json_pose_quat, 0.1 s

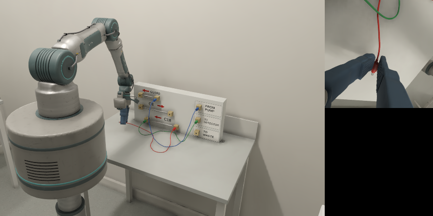R 541 -131 861, -35 2 -94, -93 10 35, 10. Base. Camera -914 -457 1615, 91 6 -41, 7 -100 2
{"arm": {"position": [0.541, -0.131, 0.861], "rotation": [0.126, 0.659, -0.731, -0.126], "gripper": 0.010}, "base": [0.000, 0.000, 0.000]}

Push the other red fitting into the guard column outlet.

{"arm": {"position": [0.540, -0.135, 0.882], "rotation": [0.103, 0.548, -0.818, -0.140], "gripper": 0.006}}
